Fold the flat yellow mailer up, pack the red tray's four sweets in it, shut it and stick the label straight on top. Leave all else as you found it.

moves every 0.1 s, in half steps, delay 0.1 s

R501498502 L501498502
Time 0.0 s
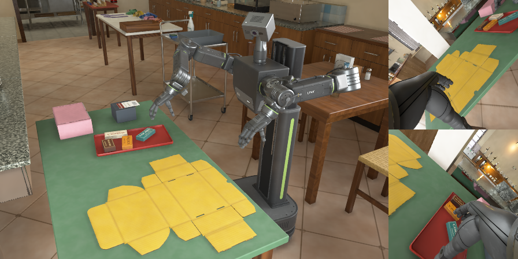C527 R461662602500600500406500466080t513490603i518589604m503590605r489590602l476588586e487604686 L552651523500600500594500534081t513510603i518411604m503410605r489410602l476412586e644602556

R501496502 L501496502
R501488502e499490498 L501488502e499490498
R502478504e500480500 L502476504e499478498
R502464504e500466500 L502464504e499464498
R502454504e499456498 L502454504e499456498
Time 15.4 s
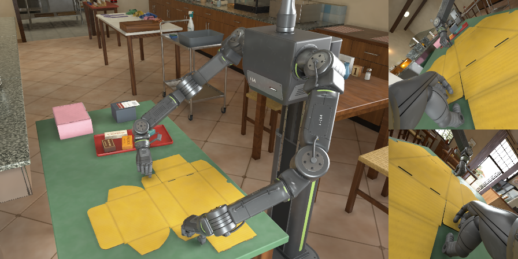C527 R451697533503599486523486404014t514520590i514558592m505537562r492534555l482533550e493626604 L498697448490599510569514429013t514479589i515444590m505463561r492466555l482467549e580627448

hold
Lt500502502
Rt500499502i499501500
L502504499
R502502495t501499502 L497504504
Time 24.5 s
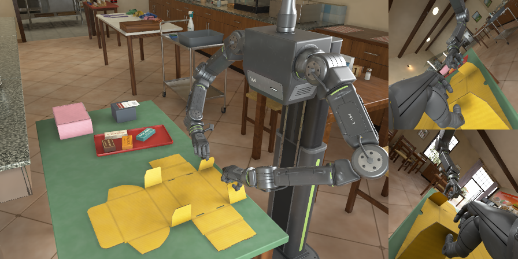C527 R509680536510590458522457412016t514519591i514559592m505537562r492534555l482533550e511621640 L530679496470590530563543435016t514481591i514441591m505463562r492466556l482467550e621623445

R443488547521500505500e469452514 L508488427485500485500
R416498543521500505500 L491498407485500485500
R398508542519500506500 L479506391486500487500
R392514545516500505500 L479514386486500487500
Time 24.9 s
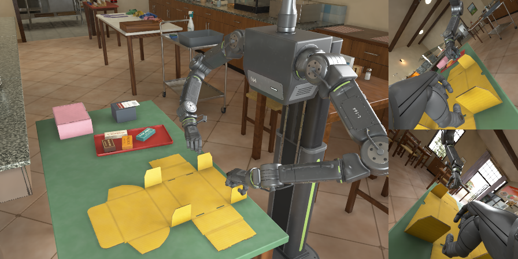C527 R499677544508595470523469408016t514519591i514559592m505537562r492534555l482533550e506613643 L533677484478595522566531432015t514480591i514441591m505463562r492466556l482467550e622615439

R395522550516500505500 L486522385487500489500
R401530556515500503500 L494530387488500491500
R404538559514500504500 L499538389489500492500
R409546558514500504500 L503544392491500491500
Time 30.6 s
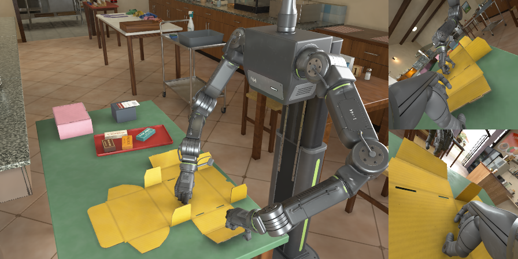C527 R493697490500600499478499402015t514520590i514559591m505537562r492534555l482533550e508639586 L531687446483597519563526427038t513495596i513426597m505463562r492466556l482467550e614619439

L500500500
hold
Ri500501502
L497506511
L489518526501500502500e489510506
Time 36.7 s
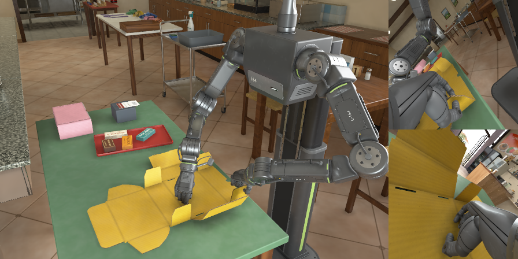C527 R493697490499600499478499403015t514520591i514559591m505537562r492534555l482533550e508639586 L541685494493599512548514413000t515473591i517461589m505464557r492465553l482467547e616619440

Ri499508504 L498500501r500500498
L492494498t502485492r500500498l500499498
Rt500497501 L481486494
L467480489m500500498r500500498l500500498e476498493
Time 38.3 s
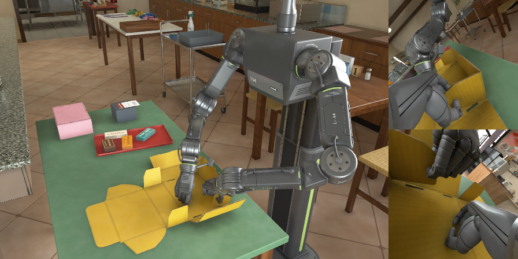C527 R493698490500600499478499402003t514528587i515551588m505537558r492534553l483533548e508639586 L515685481494599512548513414000t516472590i517460590m505462550r492464547l482465543e597625442

Rt500488504i499509504m500500503 L555474530
Rt500490504i498509504r500500501 L569470540
L568476541t501491497i501507496
Ri498507503 L557486533t501498500i500502499m500499499
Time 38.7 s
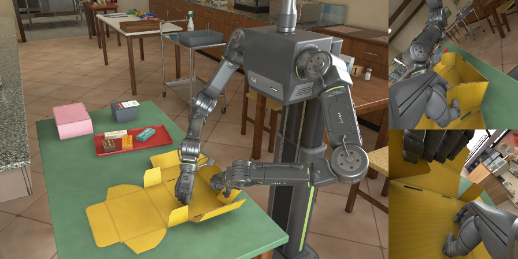C527 R493697490499600499478499402015t514519590i514558590m505536562r492534555l482533550e508639586 L524681486493599511549513414000t514471590i516459591m506462552r492464547l482465543e603622440

L541494526t501502500i500500499
Ri499506503 L526496518t502503499i500499499
Rt501496502 L515498510t501503499i500498499
Lt501503500i500497500
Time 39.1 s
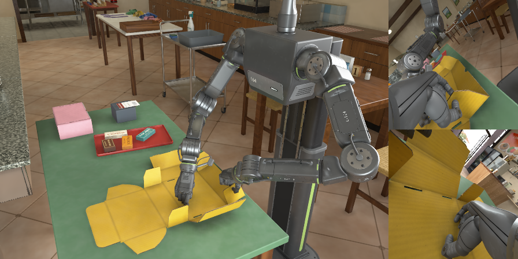C527 R493697490500600499478499402017t514518590i514559591m505536562r492534555l482533550e508639586 L531680489493599512549514414001t515473590i516458591m505461551r492464547l482465543e609620439

L504496503t500504500i499496500m500501500
Rt501498501 L502480499t499507501i498488501m500502505r500502502l500501503
L503460501500496500500t499504501i499491501m500502506r500502505
Rt500499500 L506442506504482503500t499507501i499488501r500501504l501502503
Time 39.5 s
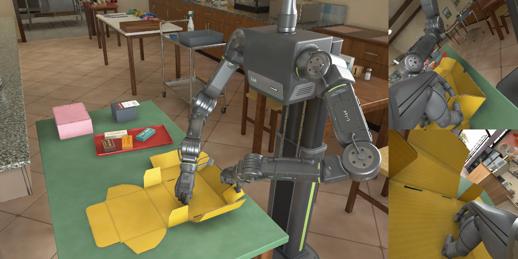C527 R493697490500600499478499402017t514518590i514559591m505536562r492534555l482533550e508639586 L531678490493599512549514414009t515479590i515450591m506463554r492465548l482466544e610619439

L509438516506466503500t499504500i499494500m500500505r500500503l500501504
Rt500498500i498505503 L511450528509454509500i499495500m500500505r500500502
Ri498505504 L509468538513448511500t500499500l500500503
L508480544516446512500t500497500m500500503r500500502
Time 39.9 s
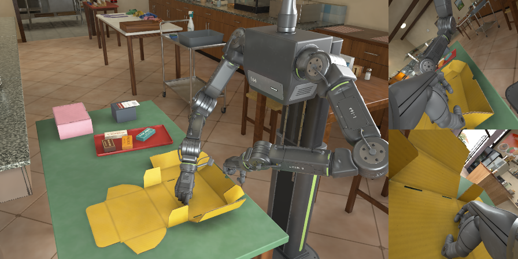C527 R493697490500600499478499402018t514517590i514559591m505536562r492534555l482533550e508639586 L533669492487598513565518426018t514483590i514442591m505464560r492466552l482467549e616615437

L507488546519446510500
L505492547522442506500r500500502
L503498548522438504500
L499506548521432500500
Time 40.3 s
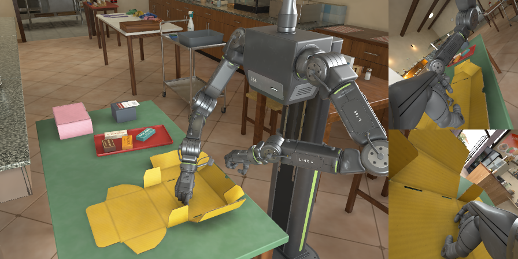C527 R493697490500600498478498402019t514516590i514559591m505536562r492534555l482533550e508639586 L533667501477595519584529454015t514481590i514441591m505464562r492466554l482467550e626620444

L494514549518428499500r500500501
L488524550513422500500
L485530547508422498500
L487530539501430497500
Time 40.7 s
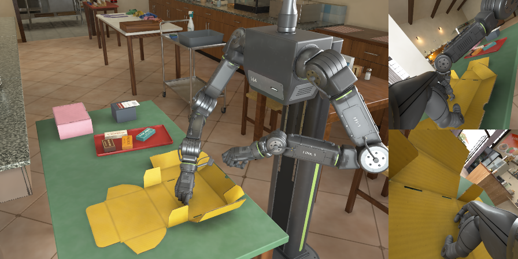C527 R493697490499600498478498402019t514516590i514559591m505536562r492534555l482533550e508639586 L532669509468593518594533496015t514480590i514441591m505464562r492466555l482467550e638635473

Rt500501500 L489524531497446499500e512506698
Rt500503500 L493516517496466500500e503496619
Rt500504500i499504504 L496508509e498496556
Le498498517
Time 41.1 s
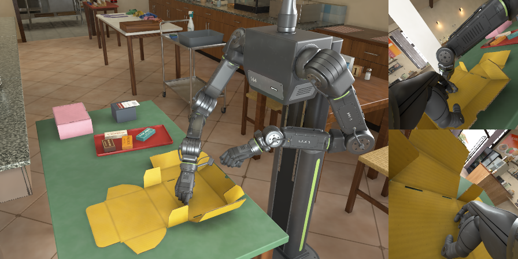C527 R493697490499600498478498402018t514518590i514560592m505536562r492534555l482533550e508640586 L530672513465593507591533524015t514480590i514441591m505464562r492466555l482467550e641639508

Ri499503504
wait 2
Lt500501502i500498503m500500502
Lt501507509i500491510m499499513r500501505l501501502
Ri499504503 Lt501518513i501479513m498484532r499496527l501502514
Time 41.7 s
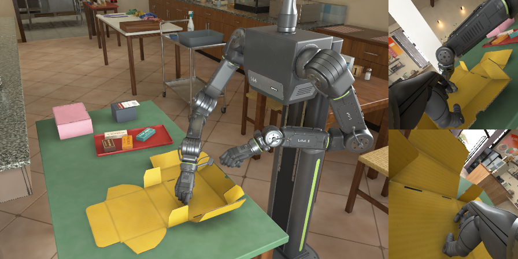C527 R493697490499600498478498402015t514520590i514559592m505536562r492534555l482533550e508639586 L530673514464593506591533525016t514481591i514440593m505464564r492466556l482467550e641638510

Lt501526511i502477510m498458539r497472545l499487535
Lt499523505i504482504m499450529r495449541l494458538
Lt498514500m500466512r497452522l494447523
Li502495499m500483501r501470503l494458503
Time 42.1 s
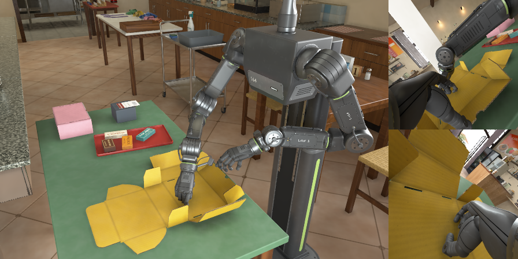C527 R493697490499600498478498402015t514520590i514559592m505536562r492534555l482533550e508639586 L530673514464593506591533525076t514507604i516414605m503423605r488434603l480445590e641638510

Lt499502499m500492499r502485498l499482496
L499502498m500494500l500493497
Ri499503503 L494526489500504500500l501496498
L490562478500506500500l500497498
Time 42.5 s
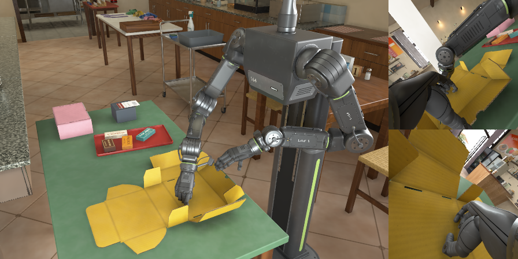C527 R493697490499600498478498402015t514520590i514560592m505536562r492534555l482533550e508639586 L530673513464593507591533525081t513510603i518411604m503411605r489411603l477415587e641638510

L488580474500506500500
L492578481
L482554484501502497500
L471528484
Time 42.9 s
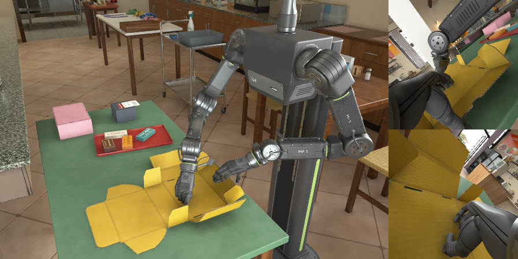C527 R493697490499600498478498402015t514520590i514559592m505536562r492534555l482533550e508639586 L528686510465593508592533522081t513510603i518411604m503410605r489410602l477415587e639641505

L461500482501500493500
Ri499503502 L463478482502500487500
L458466482504500482500
L448460476506500477500
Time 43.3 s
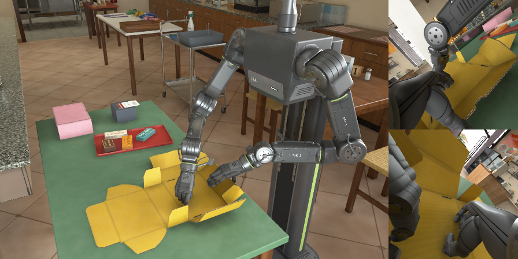C527 R493697490499600498478498402015t514520590i514560592m505536562r492534555l482533550e508639586 L522686507470595509593528522081t514513602i518411604m503410605r489410602l477415587e633644501

L438468470506500474500t498496501
L433480468506500474500t497495502
Ri499501502 L439500472506500477500t496494502
Ri499500503 L455520479505500479500t495492502
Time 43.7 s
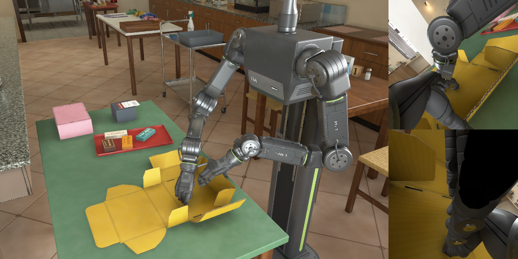C527 R493697490499600498478498403016t514520590i514561591m505536562r492534555l482533550e508639586 L513680502485598512597512523081t515516601i518411604m503410605r489410602l477415587e619649495

L493542479502498483500t496489503
L537568476500494484500t497490503
Rt501500501i499501503 L546572480t497493502m500494499
L536558487499496494500m500498499
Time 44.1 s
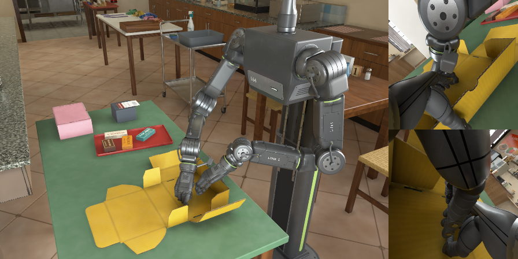C527 R493697490500600498478498402015t514520590i514560591m505536562r492534555l482533550e508639586 L514688499495599514597502525081t512509603i518411604m503411606r489410602l477414587e612650493

R495484512504494498500 L517542493
R486446517502486495500 L505532497t499498500
R469418531499476494500i500499501 Lt500500499
R451414545495470491500i501498498 Lt501501499m499501502
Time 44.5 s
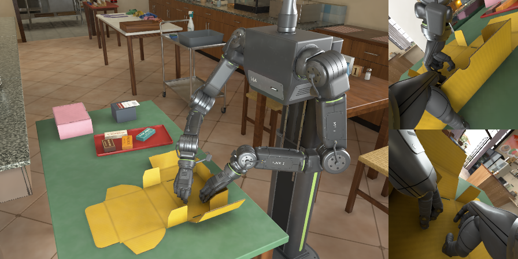C527 R491692492501600499483499402016t514520591i513561594m505536562r492534555l482533550e506638587 L517693498494599513596502526081t510505604i518411604m504409604r490410602l477414587e616649493

R432432564494466489500 Lm499502502
R417450574494466489500 Lt501502499m499502503
R411462580494464489500i500500499 Lt502501500
R408468582494464489500 Lt502499500m499502503
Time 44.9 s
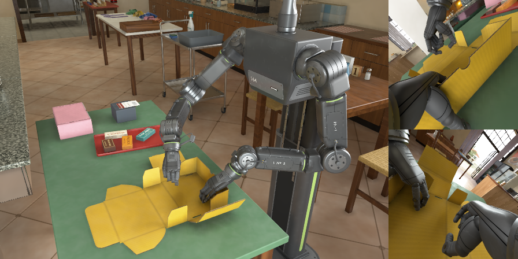C527 R480681502506600496502496400015t514520591i514559592m505536562r492534555l482533550e495630596 L517693498493599512596503527081t512507603i518411604m504409604r490410602l477414587e617649493

R408474577493464488500
R406480567493464488500 Lm499502502
R410488544493462488500
R414496522494462489500
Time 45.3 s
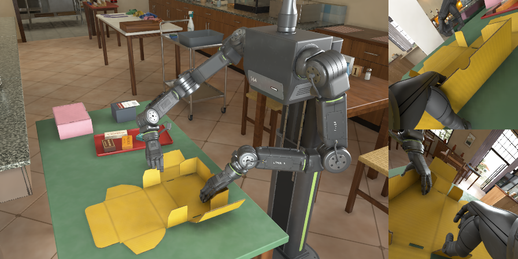C527 R464676515514599495523492403015t514520591i514559591m505536562r492534555l482533550e489623601 L517693498493599512596504527081t514506603i518411604m504410605r490410602l477414587e617649493

R428502502495464491500 Lm498503502
R444506494496472493500
R465504494497482495500
R483502498499490498500
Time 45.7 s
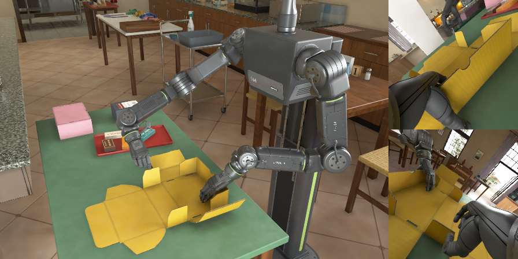C527 R453677516521598495541486410015t514520591i514559591m505536562r492534555l482533550e485618585 L516693498493599512596504526081t514506603i518411604m504410605r490410602l477413587e617649493

L503516501
hold
R499502498
hold
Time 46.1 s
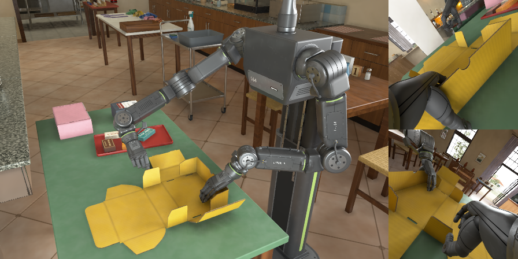C527 R452677516522597495544486411015t514520591i514559591m505536562r492534555l482533550e485615580 L516693498492599512596504526081t514506603i518411604m503410605r490410602l477413587e617649493

hold
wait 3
R499502498
R500516496t500502499i500498499
R502532492t500505499i500496499m500500499r500500499l500500499
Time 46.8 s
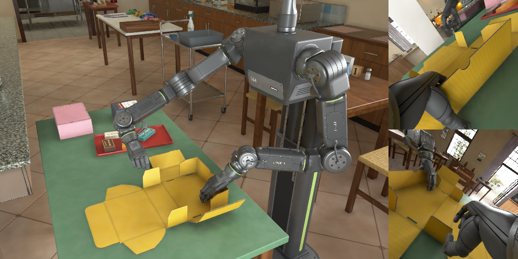C527 R451677516522598495544486411015t514520591i514559591m505536562r492534555l482533550e485615579 L516693498492599512596504526081t514506603i518411604m503410605r490410602l477413587e617649493

R505544493t500504500i500496500m500500501r500500501l500500501 Lm498502501
R508544493t500503499i500497499m500500499r499500500l500500499
R507530496t500499501i500499501m500500501r500500501l500500501
R504516498t500500499i500498500
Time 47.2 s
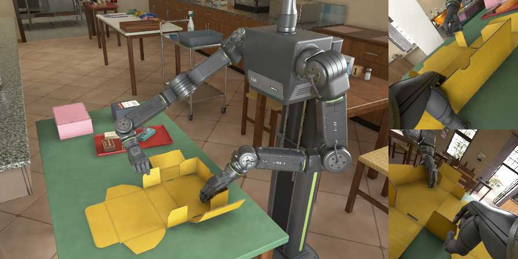C527 R452683515522597495544486411009t514524590i515555591m505536562r492534555l482533550e486615573 L516693498493599512596504526081t514506603i518411604m503410605r490410602l477413587e617649493

Rt501505498i501494498m500500499r500500498l500500499
Rt501507497i502492497m500500497l501500498
Rt501510497i502490496 Lt499500500
Rt501509497i501491497m500500497r500500498l501500498
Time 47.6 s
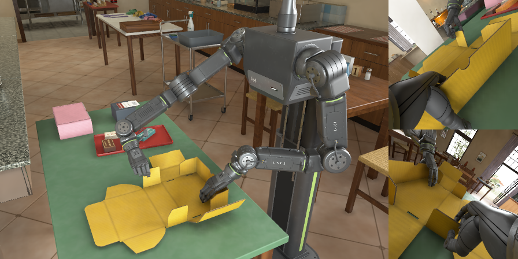C527 R452685515522597495544486411003t515528588i516550589m505536559r492534554l482533549e487615570 L516693498493599512596504526081t514506603i518411604m503410605r490410602l477413587e617649493

Rt501508498i501493498m500500497r500500498l500500498
Ri501494498r500500498 Lm498503502
Rt501508497i501493497m500500498r500500498l500500498
Rt501509496i501491496m500501498r500500498
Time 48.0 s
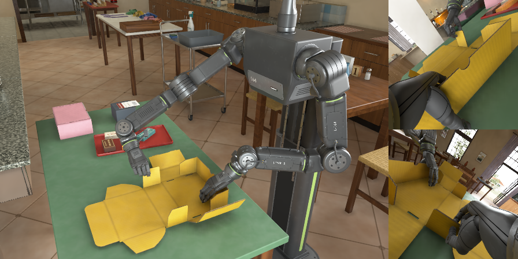C527 R452685515522597495544486411000t515533588i516545589m505536555r492534552l482533547e487615570 L516693498493599512596504526081t513506603i518411604m503410605r490410602l477413587e617649493

Rr500500498l500501498
Ri502490495r500500498 Lt501500501
R503500501497500506500t502510495m500501499r500501498l500501498 Lm498503503
R508496502493500513500i501490494
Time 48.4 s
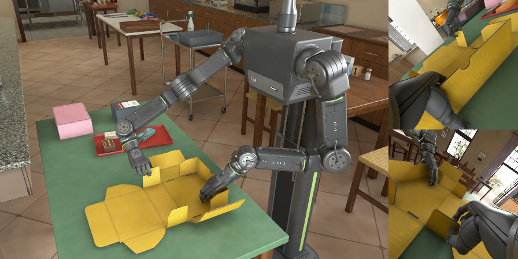C527 R452685515522597495544486411000t515533589i517545590m505537553r492534549l482534545e487615570 L516693498493599512596504526081t513506603i518411604m503410605r490410602l477413587e617649493

R515490506489500522500e503534614 Lt500499500
R523484508485500531500 Lt500500499
R531482511481500536500r500501499l500501499
R535482511480500538500
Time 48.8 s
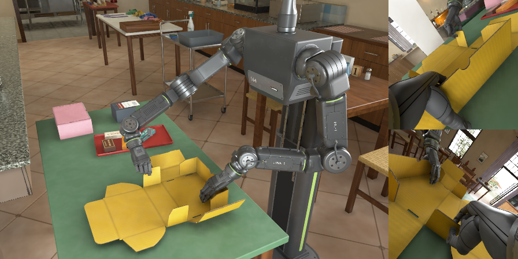C527 R453683515510599490545487412000t514533589i516545590m505538553r492534548l482534543e487620586 L516693498492599512596504526081t513506604i518411604m503411606r490410602l477413587e617649493

R538484511478500539500 Lt500499500
R538486511478500539500 Lm499502501
R537488514476500540500 Lt500499501
R538492516476500540500
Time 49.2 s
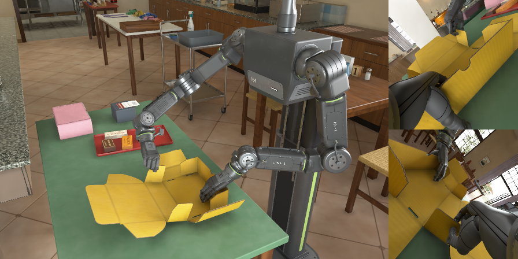C527 R458681517487597478548487413000t514533589i516545591m505538553r492535547l482535543e490623604 L516693498492599512596505526081t513506603i518411604m504411606r490410602l477413587e617649493

R539496518478498539500 Lm498501501
R539498518479498541500
R539502518479498541500t503511494i502489492r499501499
R538506516479500541500
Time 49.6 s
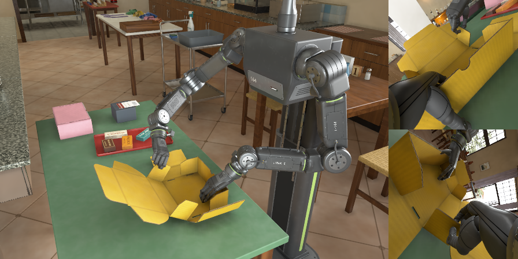C527 R463679519464587466551488415000t513533589i516545591m505538553r492535547l482535543e496625617 L516693498492599512596504526081t513506604i518411604m504410605r490410602l477413587e617649493

R538510516479500541500
R535514515479500541500 Lt500501499
R535518515479498541500
R532520512480498538500 Lm498502502
